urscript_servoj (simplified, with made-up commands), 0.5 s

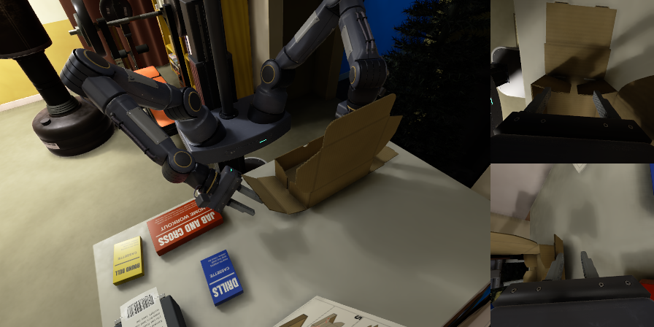R joints 43 33 39 109 29 22 -34, 528 -158 61, 48 65 -59, 4 -68 -73, 33. L joints 15 29 29 93 -36 70 -59, 476 207 83, -2 0 -100, 100 6 -2, 82. Torso joints 362. Base. Camera 905 -318 611, -67 26 -69, 44 89 -9
right: servoj([0.7497, 0.5792, 0.6856, 1.9068, 0.5088, 0.3788, -0.5865])
right: rq_move(179)
left: servoj([0.2617, 0.5114, 0.5128, 1.6303, -0.6217, 1.2258, -1.0319])
left: rq_move(64)
set_torso([0.362])
set_base([0.000, 0.000, 0.0000])

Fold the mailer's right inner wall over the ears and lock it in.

right: servoj([0.6141, 0.5592, 0.6897, 1.9551, 0.5437, 0.2622, -0.4997])
right: rq_move(126)
left: servoj([0.2692, 0.5305, 0.5033, 1.6489, -0.6297, 1.1952, -1.0251])
left: rq_move(60)
set_torso([0.361])
set_base([0.000, 0.000, -0.0006])
